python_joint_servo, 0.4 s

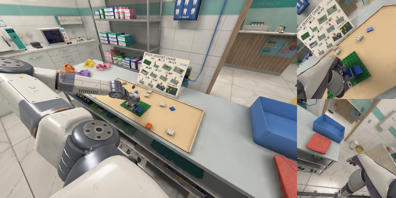R joints -50 79 98 115 94 -100 15, 350 -487 308, 0 0 -100, 100 0 0, 96, tips 15 -12 123, 21 106 124, 4 106 125, -13 107 122, -28 104 102. L joints 56 118 -81 127 60 -33 48, 342 516 43, 1 0 -100, -96 -28 -1, 2, tips 18 -34 105, 18 -60 106, 6 -44 74, -10 -40 66, -22 -39 60. Torso joints 656. Base. Head 52 39. Camera 102 66 519, 48 61 -63, 78 -62 0
right.servo_j([-0.875, 1.382, 1.713, 2.013, 1.646, -1.747, 0.260])
right.gripper.move(0.096)
right.move_thumb(0.015, -0.012, 0.123)
right.move_index(0.021, 0.106, 0.124)
right.move_middle(0.004, 0.106, 0.125)
right.move_ring(-0.013, 0.107, 0.122)
right.move_little(-0.028, 0.104, 0.102)
left.servo_j([0.980, 2.067, -1.420, 2.222, 1.040, -0.571, 0.831])
left.gripper.move(0.002)
left.move_thumb(0.018, -0.034, 0.105)
left.move_index(0.018, -0.060, 0.106)
left.move_middle(0.006, -0.044, 0.074)
left.move_ring(-0.010, -0.040, 0.066)
left.move_little(-0.022, -0.039, 0.060)
torso.move(0.656)
base.move(0.000, 0.000, 0.000)
head.move(0.901, 0.682)

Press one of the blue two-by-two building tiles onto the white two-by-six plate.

right.servo_j([-0.875, 1.388, 1.713, 2.013, 1.646, -1.748, 0.265])
left.servo_j([0.975, 2.059, -1.423, 2.216, 1.042, -0.573, 0.829])
left.gripper.move(0.006)
left.move_thumb(0.018, -0.031, 0.107)
left.move_index(0.017, -0.062, 0.109)
left.move_ring(-0.010, -0.040, 0.065)
left.move_little(-0.021, -0.039, 0.060)
